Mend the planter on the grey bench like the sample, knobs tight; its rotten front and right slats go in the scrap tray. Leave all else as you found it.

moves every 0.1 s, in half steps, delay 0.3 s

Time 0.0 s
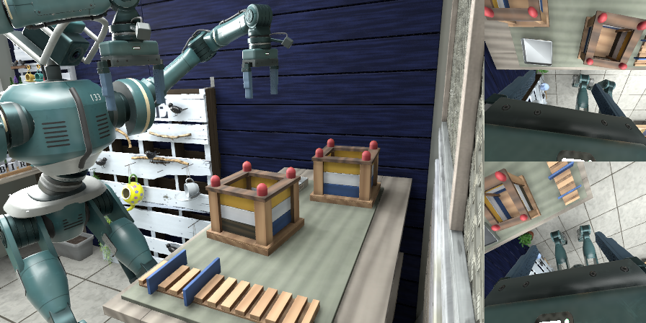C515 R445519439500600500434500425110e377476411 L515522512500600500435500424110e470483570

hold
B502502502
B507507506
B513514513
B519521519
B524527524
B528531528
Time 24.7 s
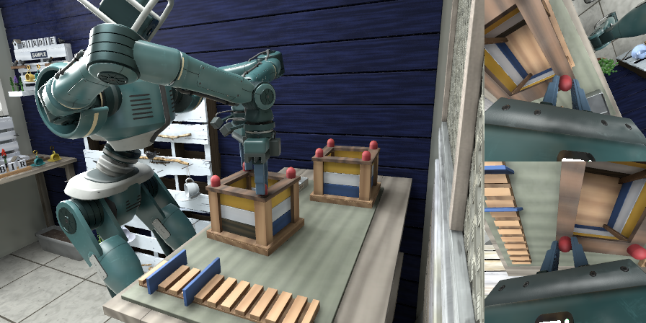C515 R509572443500600500517500599024e448493406 L502571492500600500460500592024e527502561

R502500500500386500500 L502502502500388498500
R500500500500386500500 L500502502500388498500e500490502
R502500500500388500500 L500502502500388498500
R502500500500388500500 L500502502500386498500
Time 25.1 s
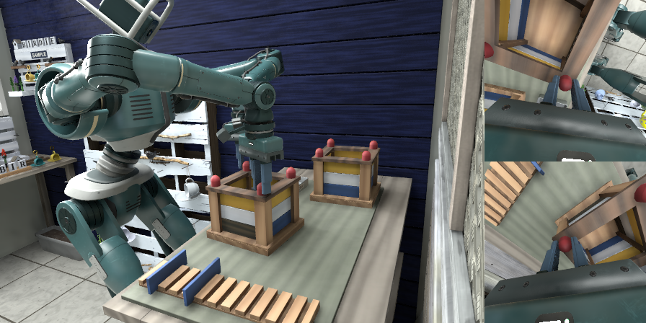C515 R509572443500600500438500579024e448496405 L502571492500600500405500532024e527501561

R502500500500388498500 L500502502500386498500e498490500
R502500500500388498500 L500502502500388500500
R502500500500388500500e500506498 L500502502500388500500e498488502
R502500500500388500500 L500502502500388500500
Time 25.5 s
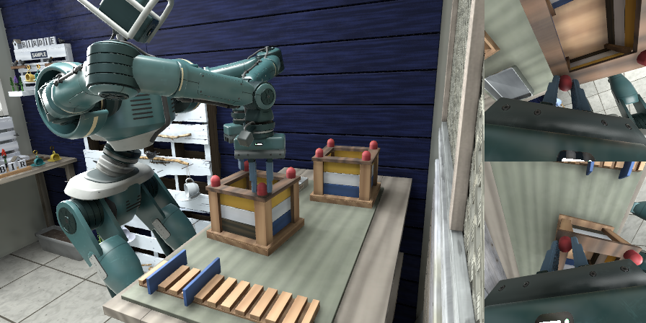C515 R509572443500600500400500507024e448499404 L502571492500600500413500451024e526500561

R502500500500388498500 L500502502500388500500
R500500500500386498500 L500502502500388500500e496486498
R500500500500386500500 L500502502500388500500
R502500500500388500500 L500502502500388498500
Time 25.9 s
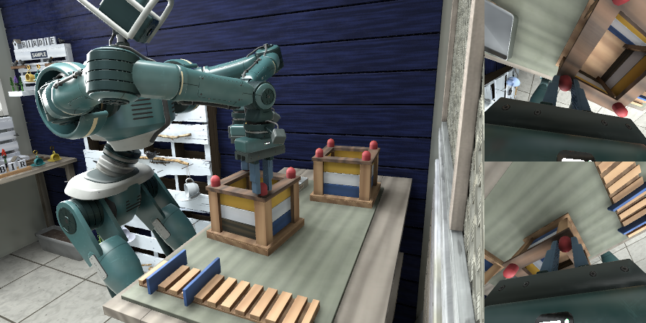C515 R509572443500600500428500431024e448502403 L502571492499600500478500403024e526497560

R502500500500398500500e500502500 L500502502500398498500
R502500500500412500500 L500502502500412500500
R500500500500444500500 L500502502500442500500
R500500500500476500500 L500502502500476500500
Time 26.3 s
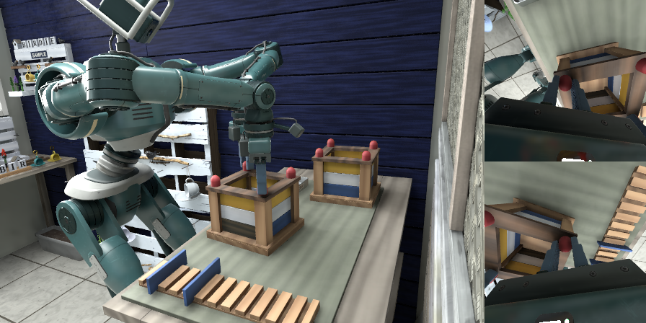C515 R509572443500600500503500400024e447504402 L502571492499600500557500418024e525495560

hold
hold
R502500500500500500510 L500502502500500500510
hold
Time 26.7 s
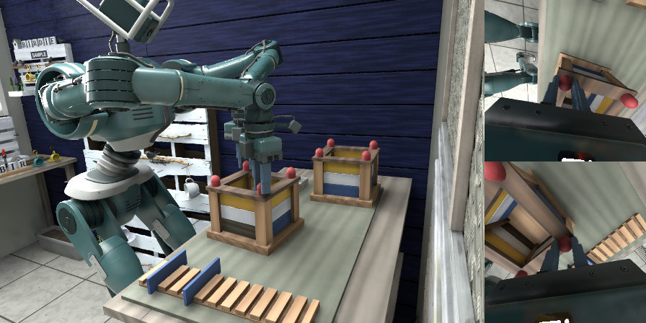C515 R509572443500600500545500411024e447505402 L502571492499600500587500450024e525494560

hold
hold
R498500500500510500500 L500500498500510500500
R498502500500540500500 L500500498500538500500e500498498
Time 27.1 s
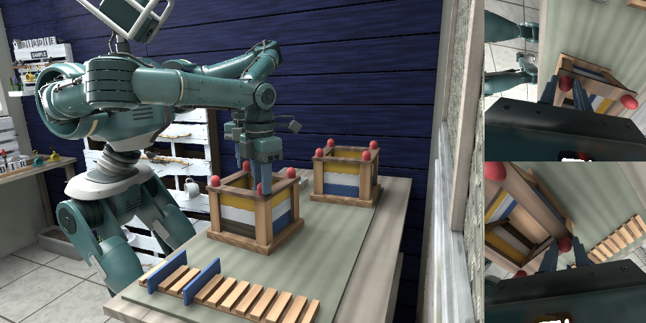C515 R510572443500600500545500411033e447505402 L502571493499600500587501450034e525494560

R500500500500570500500 L500500500500570500500
R500500500500592500500 L500500500500594500500
R500500500500606500500 L500500500500606500500e502508502
R500500500500612500500 L500500500500612500500
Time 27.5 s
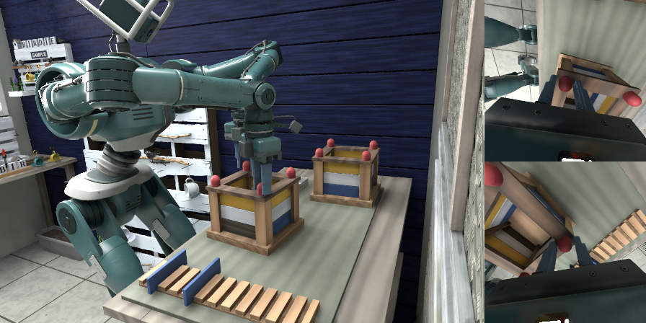C515 R509572443500600500534500406034e447504402 L502571492499600500580501440034e525494560

R500500500500612500500e502488504 L500500500500612500500
R500500500500612500500 L500500500500612500500
R500500500500612500500 L500500500502612500500
R500500500500612500500e500486504 L500500500502612500500e502506500
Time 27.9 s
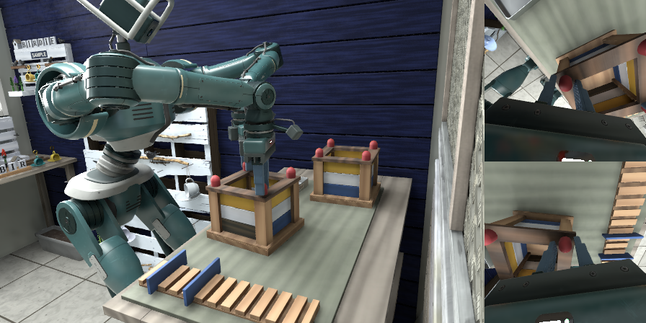C515 R510572443500600500461500408034e448503403 L502571492500600500518500402034e525496560

R500500500500612498500 L500500500500612502500
R500500500500612498500 L500500500500612502500
R500500500502612500500 L500500500500612500500e500506498
R500500500502612500500 L502500500500612498500
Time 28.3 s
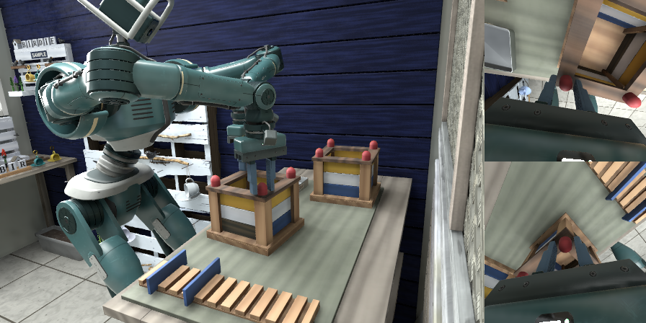C515 R510572443500600500406500467034e448501404 L502571492500600501439500421034e526498561

R500500500500612500500e502480508 L500500500500612500500
R500500500500612500500 L500500500502612500500
R500500500500614500500 L500500500502612500500e500502496
R500500500500612500500 L500500500500612500500
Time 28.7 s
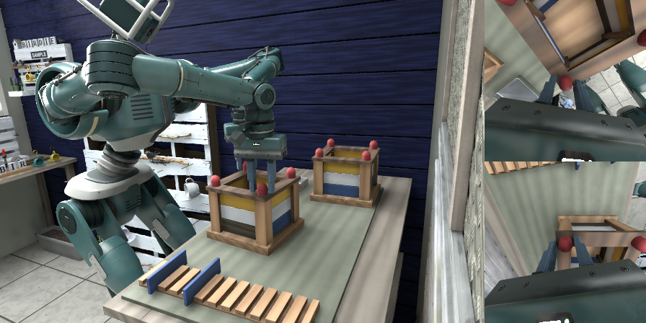C515 R510572443500600500412500548034e448498404 L502571492500600500400500492034e526500561

R500500500500612500500 L500500500500614500500
R500500500500612500500 L500500500500614500500
R500500500500612500500 L500500500500612500500e500504500
R500500500500612500500 L500500500500612500500
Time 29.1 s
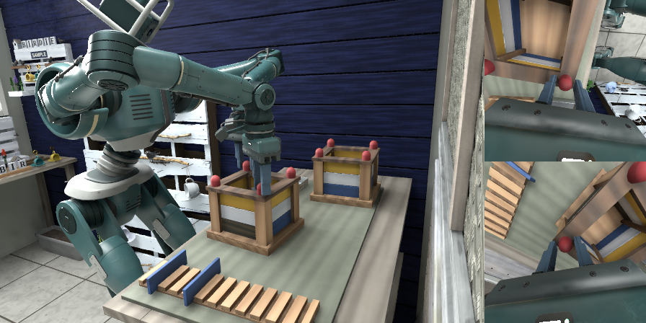C515 R510572443500600500476500597034e448495406 L502571492500600500427500568034e527501561

R500500500500614500500e502478512 L500500500500612500500
R500500500500612500500 L500500500502612500500
R500498500500612500500 L500500500502612500500e500502498
R500500500500612500500 L500500498500612500500
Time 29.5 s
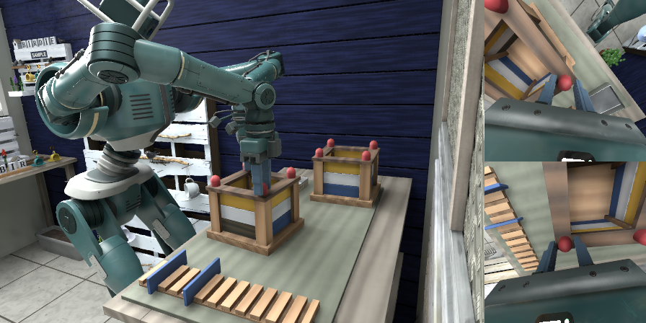C515 R510572442500600500556500583034e448492407 L502571493501600499502501600034e527503562

R500500500500612500500 L500500500500612500500
R500500500500612500500 L500500500500612500500e500502500
R500500500500608500500 L500500500500608500500
R500500500500596500500 L500500500500596500500
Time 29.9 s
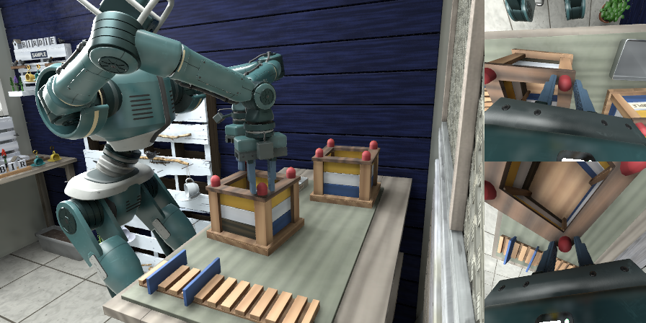C515 R510572442500600500597500524034e449487410 L502571492500600500568500573034e527504562

R500500500500574500500e502480516 L500500500502574500500
R500498500500540498500 L500500500502540500500
hold
hold
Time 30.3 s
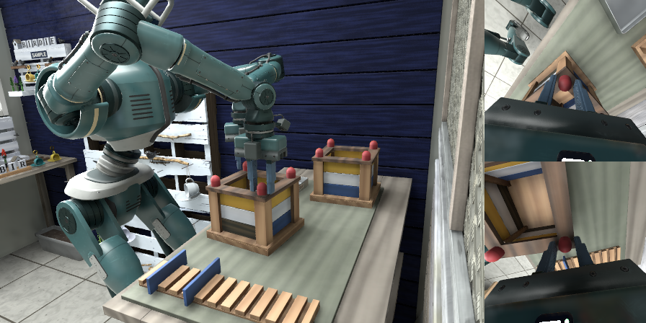C515 R510572442499600500580500440034e450483413 L502571492500600499600500494034e527505562

R500500500500500500482 L500498500500500500482
hold
hold
hold
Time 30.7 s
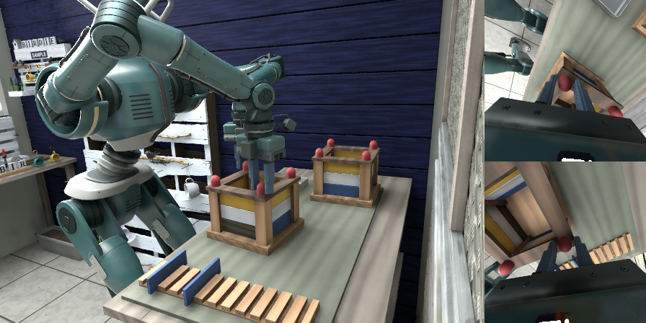C515 R510572442500600500568500427034e449481414 L502571492500600500597500477034e527505562

R500500500500498500500 L500500500500498500500
R500500500500476500491 L500500500498476500500
R500500500500446500500 L500500500498446500500
R500500500500418500500 L500500500500418500500e500492502
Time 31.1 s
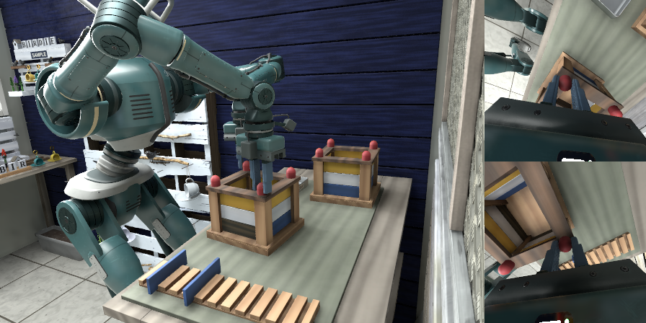C515 R510572443500600500568500427024e449481414 L502571492500600500597500476024e527505562

R500500500500398500500 L500500500500400500500
R500500500500390500500 L500500500500390500500
R500500500500388500500 L500500500500388500500e498492496
R500500500498388500500 L500500500500388500500
